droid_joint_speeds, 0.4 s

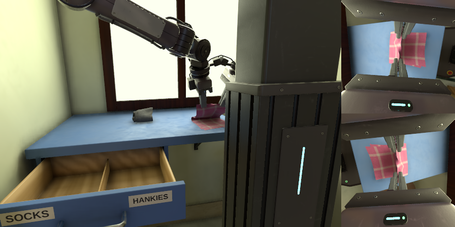R joints 11 46 -84 109 9 -49 -12, 276 -70 821, 37 22 -90, 92 -1 38, 3. L joints 2 33 -74 104 14 -53 -28, 280 7 822, 37 -23 -90, -92 2 -38, 2. Torso joints 894. Base. Camera -420 251 941, 96 -16 -21, -17 -98 -3

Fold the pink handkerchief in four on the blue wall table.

[-0.14, -0.21, -0.44, -0.37, 0.93, 0.29, -0.46, 0.99, -0.04, -0.11, -0.49, -0.36, 0.80, 0.40, -0.28, 0.98, 0.000, 0.000, 0.000, 0.000]
